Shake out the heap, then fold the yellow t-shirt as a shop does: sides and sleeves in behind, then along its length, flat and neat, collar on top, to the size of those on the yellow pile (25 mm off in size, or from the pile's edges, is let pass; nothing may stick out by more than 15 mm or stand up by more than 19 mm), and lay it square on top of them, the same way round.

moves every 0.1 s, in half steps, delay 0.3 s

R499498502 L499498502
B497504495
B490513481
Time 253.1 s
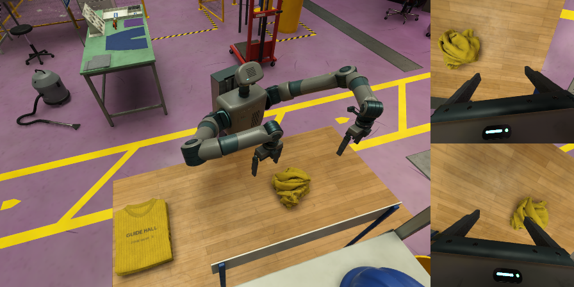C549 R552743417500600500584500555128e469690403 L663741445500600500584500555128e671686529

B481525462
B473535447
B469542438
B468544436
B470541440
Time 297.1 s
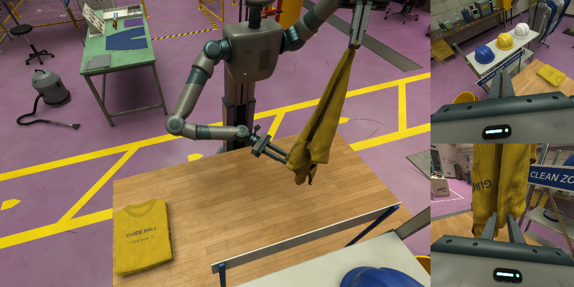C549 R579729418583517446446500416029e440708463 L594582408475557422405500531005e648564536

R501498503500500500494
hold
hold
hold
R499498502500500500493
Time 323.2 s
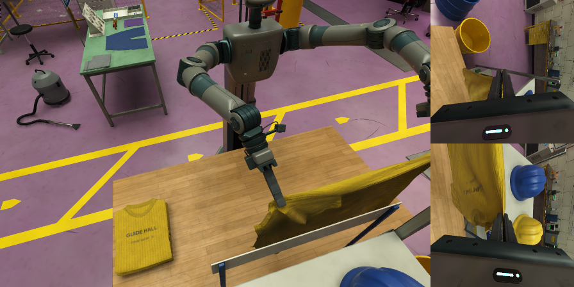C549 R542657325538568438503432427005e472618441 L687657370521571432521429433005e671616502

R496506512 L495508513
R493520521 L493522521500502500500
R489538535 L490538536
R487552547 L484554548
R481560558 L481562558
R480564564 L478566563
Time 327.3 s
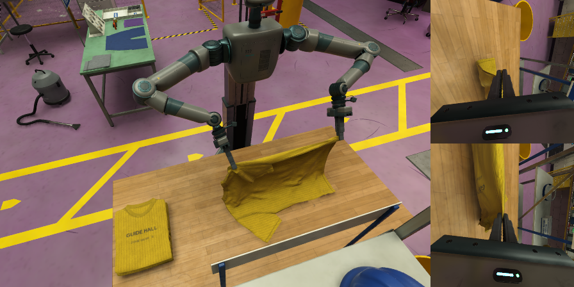C549 R514741417538575445507439421005e411657466 L659741461510577437529437428005e707673566

R484542553502500501500e484546526 L484540553503500504500e492530541
R488534545502500501500e482558535 L486534544e495524536
R489532542e478570547 L489532539501500503500e492522532
R488530536502500501500e477574553 L490530537501500503500e493520530
R488528536e477572558 L488528536501500503500e495518527
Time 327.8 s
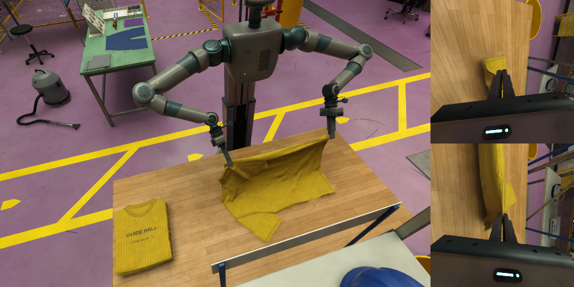C549 R510751428538576447508440420005e407666472 L655752473508578438530439427005e706682577

R487526534502500501500e478572559 L488526536501500503500e492518528
R489526535e481570562 L489526535e495518527
R489526535e482570565 L491526534501500503500e492518528
R489528535502500501500e486568567 L489528535e490524528
R489528535e488568570 L489528535501500503500e484534539
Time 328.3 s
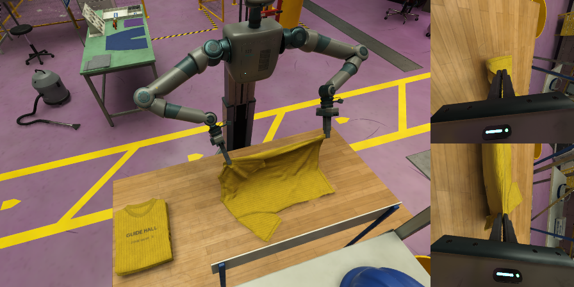C549 R508757436537577448509442419005e403680481 L653758480507579439531440426005e704685583

R489528535e489568573 L489528535501500503500e476548551
R488530536500500500500e492570581 L490530537e465562563
R486532540500500500500e494572589 L488532541501500503500e457570574
R485534542e498574596 L489532544e450572580
R483536545502500501500e503578607 L487536547501498503500e439578588
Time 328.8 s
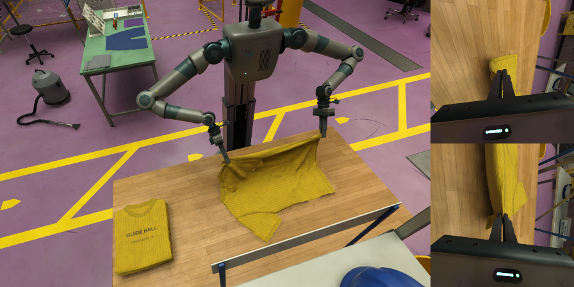C549 R506764443537578450509443418005e400693494 L651764487505579439532441426005e702690590

R480542551e509584626 L487542552e422584597
R480550555e520592648 L485550555e403592609
R479558557497502501500e537604680 L486558558e370606624
R479564557496502500500e558608701 L487564561496498498500e340610631
R478568556494504499500e573598707 L487570561e321604628
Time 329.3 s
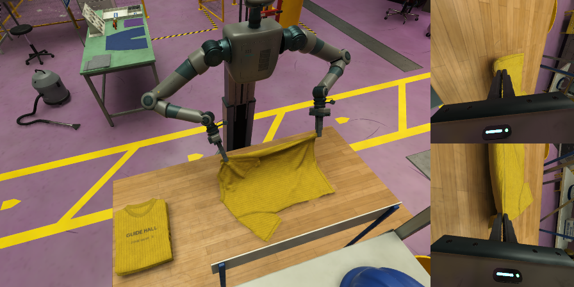C549 R504770450538578451510444418005e400707513 L648771495503580440533443425005e692704605

R477572558494504499500e579580699 L488572562495498497500e317586617
R477574558493504501500e579558681 L487572561493496496500e328564600
R478574556493504501500e576540661 L486572558e345544586
R480572555493504501500e569524640 L486572558493498496500e358528573
R480572555494502499500e561510622 L485572555495498497500e366520563
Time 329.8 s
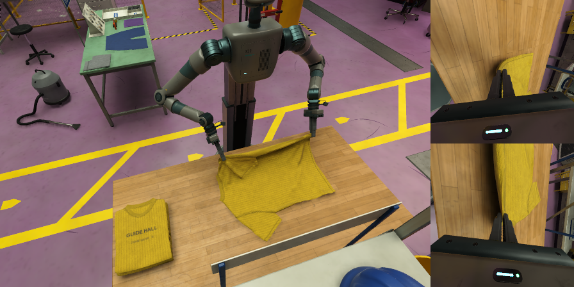C549 R501781460538577449509442419005e409726548 L645782504503579439533442426005e664723628

R482570556494502499500e556504608 L484572557495498497500e370514554
R482566556e555500598 L484568557e380510544
R485558551e553502584 L485556551e397506534
R486544540e547502565 L488542541e420504524
R492528525e532502542 L492526525e448504513
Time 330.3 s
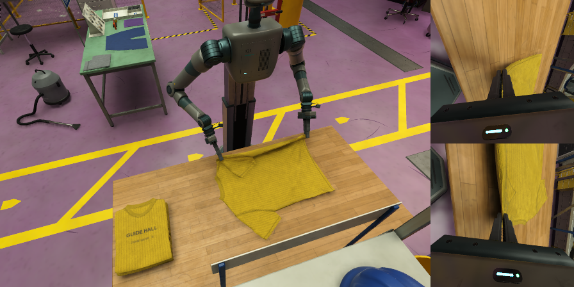C549 R497797472538575445507439421005e422731575 L642797516505576435533438429004e636729643

Re518502523 Le472502506
hold
hold
hold
hold
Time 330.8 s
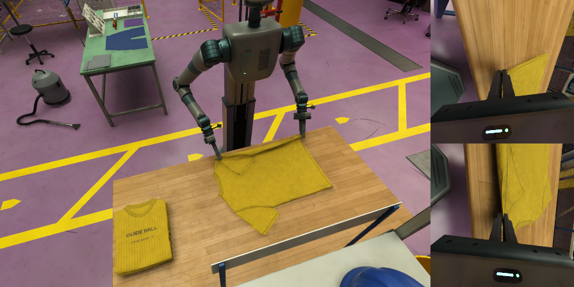C549 R495805479538574444507438422005e430731587 L640805524506575435533437430004e622730648

hold
hold
R500500496
R501500494
hold
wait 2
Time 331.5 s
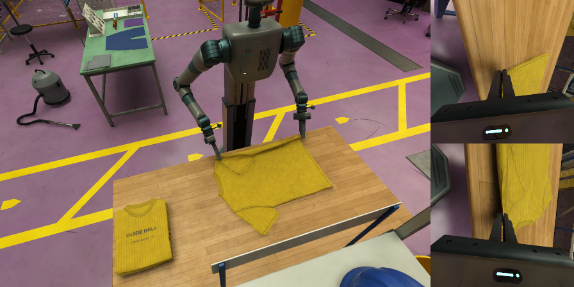C549 R495805479538574444507438422005e430731588 L639806524506576435533437430004e621731648

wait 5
R500500500500500500521e505502503
R500502500e510504507
R500504500501500498500e517506511
Re520506510
R498504499
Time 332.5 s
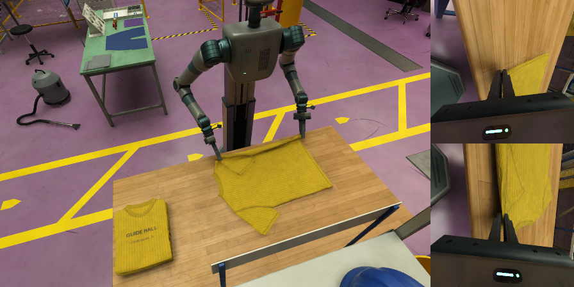C549 R495806479538574444507438422022e430731587 L639806524506576435533437430004e621731648

R501504498e520506510
Re516506508
hold
hold
hold
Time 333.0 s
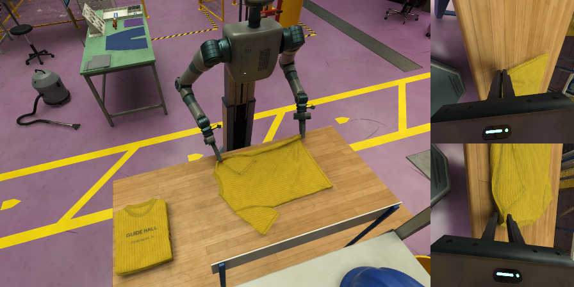C549 R495806479538574444507438422026e433732589 L640806524506576435533437430004e621730648

hold
hold
R494488508e508496515
R489476517e516490533
R483458529e526482554
R479444536502500501519e517472558 L502500501
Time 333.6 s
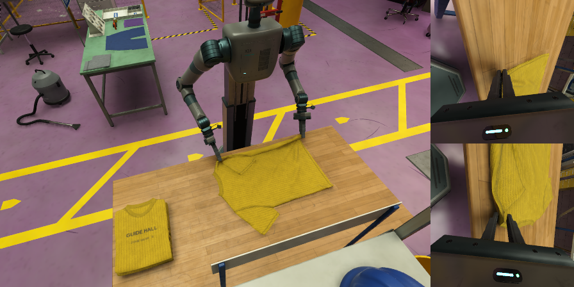C549 R495807479538574444506438422026e435733589 L639806524506576435533437430004e621730648

R480432530509498505500e500478534
R487424516517496507500e482492495
R496420498525492508500e469512452
R504420488531492509500
R510424480533492510500
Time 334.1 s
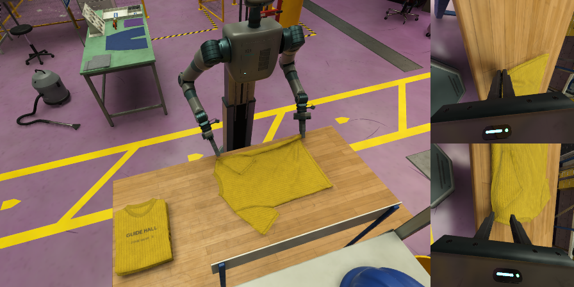C549 R492799484538575445507439421045e437729597 L640806524506576435533437430004e621730648

R517432475534492513500
R529450466530492516500
R541466456527494521500
R550478447524496524500
R556482444523496525500e548564308
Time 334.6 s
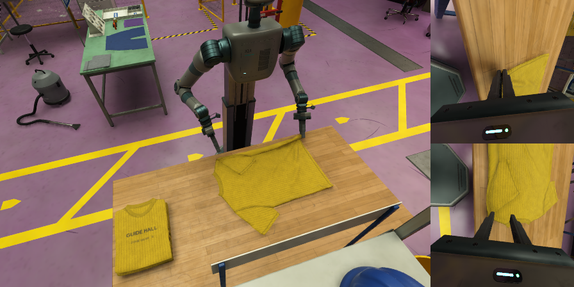C549 R493783481535587464515457411045e432735583 L640806524506576435533437430004e621730648

R559484443523496525500e538540297
R559484443524496524500e528518289
R556484444522496523500e528498289
R555484443522496523500e534486297
R555484443521496524500e540472302
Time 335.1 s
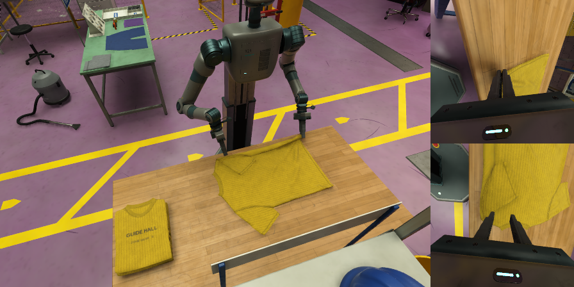C549 R503779471521596480523475406045e438747548 L640806524506576435533437430004e621730648

R555484445521496524500e536452305
R547484452518496521500e527442327
R535486462514498516500e517444363
R521490477e511460413
R510494489504500505500
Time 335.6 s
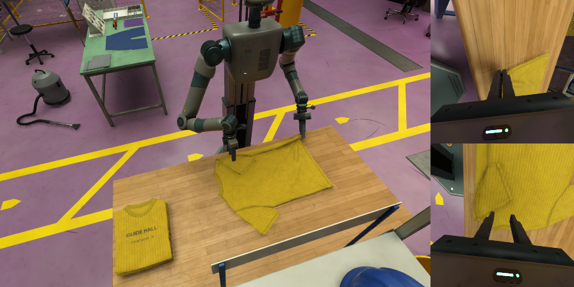C549 R515776460506600494528493404045e444745508 L640806524506576435533437430004e621730648

hold
hold
hold
hold
R504512505501500498495e491492495
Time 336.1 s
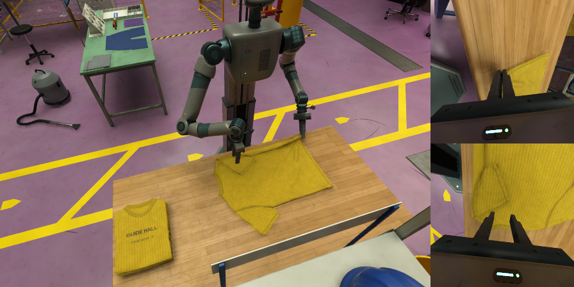C549 R518775456499600500529500404045e447738490 L640806524506576435533437430004e621730648

R509526509e485486490
R516548517e479480484
R520564522e478476482
R526576525e482476477
R527582525e489478478
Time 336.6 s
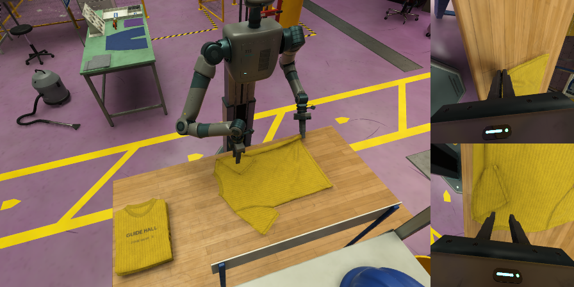C549 R519777457500600500529500404040e446737490 L640806524506576435533437430004e621730648

R527584525501498498500e500494491
R527584525
R524584524
R518584521 L499498502
R511574513
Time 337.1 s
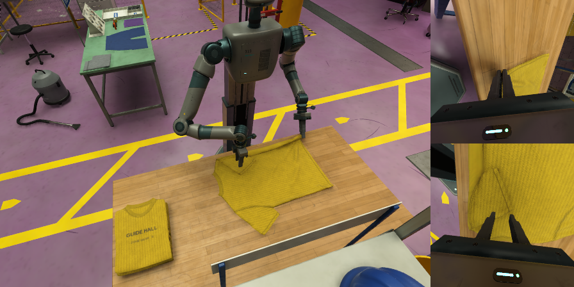C549 R524791460500600500529500404040e444733486 L640806524506576435533437430004e621730648

R503560506
R501538503
hold
hold
hold
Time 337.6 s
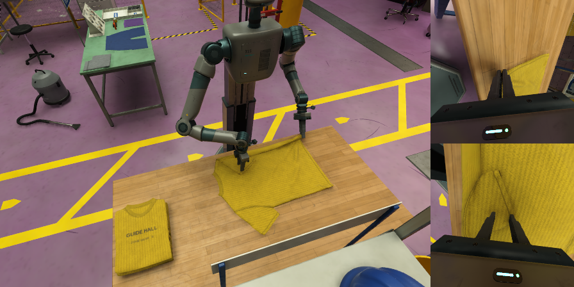C549 R527807464500600501530501405040e446737489 L640806524506576435533437430004e621730648

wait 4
R498498504
hold
hold
hold
R501500503
R501502503
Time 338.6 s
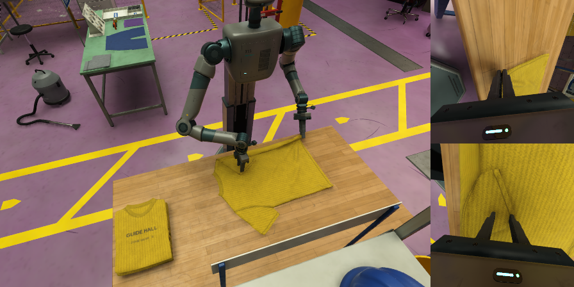C549 R527809464501600501530500405040e446737490 L640806524506576435533437430004e621731648

R501504503
R499506502
R499508502
R499508502
R499508502
R499508502497502501500
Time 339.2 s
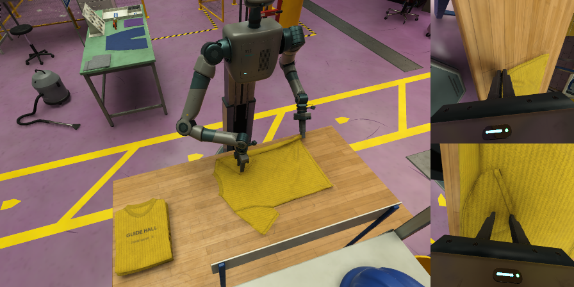C549 R527810464501600501530500405040e446738490 L640806524506576435533437430004e621731648

R499508502
R499508502
R499508502
R499498502 L499498502
hold
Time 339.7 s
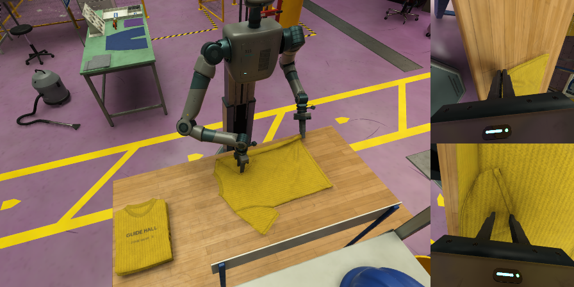C549 R527811464500600500529500404040e447738491 L640806524506576435533437430004e621731648

hold
hold
hold
hold
R499500502500500500490
